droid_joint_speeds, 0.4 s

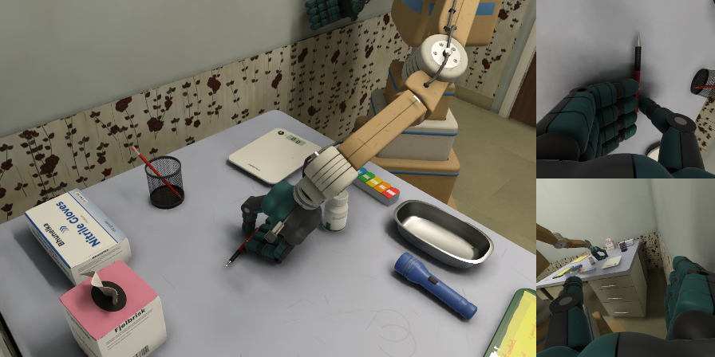R joints -39 58 114 156 -53 -12, 283 -272 194, 50 86 -7, 81 -49 -33, 156, tips 0 -96 181, 43 93 184, 14 93 184, -14 93 184, -43 93 184. L joints 19 58 32 -90 65 -81, 477 706 5, 45 -22 -87, 78 -38 50, 2, tips 0 37 182, 43 10 168, 14 10 168, -14 10 168, -43 10 168. Torso joints 410. Camera 448 1404 714, 3 -79 -62, -100 -6 3

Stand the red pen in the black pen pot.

[0.00, 0.00, 0.00, 0.00, 0.00, 0.00, 0.00, 0.000, 0.000, 0.000, 0.000, 0.000, 0.000, 0.000, 0.000, 0.000, 0.000, 0.000, 0.000, 0.000, 0.000, 0.000, 0.00, 0.00, 0.00, 0.00, 0.00, 0.00, 1.00, 0.000, -0.014, -0.002, 0.000, -0.007, -0.004, 0.000, -0.007, -0.004, 0.000, -0.007, -0.004, 0.000, -0.007, -0.004, 0.000]
